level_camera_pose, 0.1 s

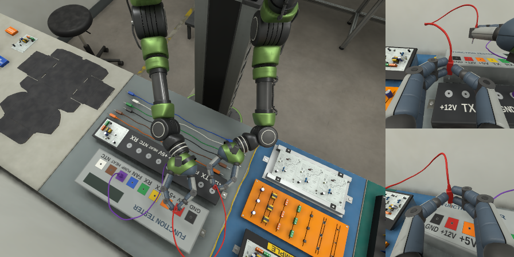R -53 619 44, -13 9 -99, -99 -2 13, 5, tips 0 -10 143, 12 12 146, -12 12 146. L 70 672 110, -48 9 -88, -88 3 48, 5, tips 0 11 143, 12 -11 146, -12 -10 146. Base. Camera 796, -1 91 42, 100 1 0
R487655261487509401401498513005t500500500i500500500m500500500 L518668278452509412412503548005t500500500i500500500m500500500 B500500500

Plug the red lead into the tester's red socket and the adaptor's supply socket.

R487655261487509401401498513000t500530480i500473485m500472485 L518668278452509412412503548000t500471481i500526486m500526486
